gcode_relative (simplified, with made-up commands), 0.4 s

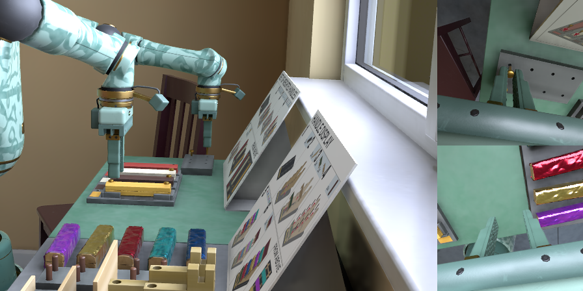R 339 -328 126, 0 0 -100, -23 -97 0, 39. L 627 226 59, 0 0 -100, -24 -97 0, 10. Camera 235 -1672 460, 21 95 -21, 98 -21 4

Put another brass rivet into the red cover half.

T2 G91 G1 X-44.4 Y-29.4 Z36.4 A0.0 B0.0 C0.0 S0.0
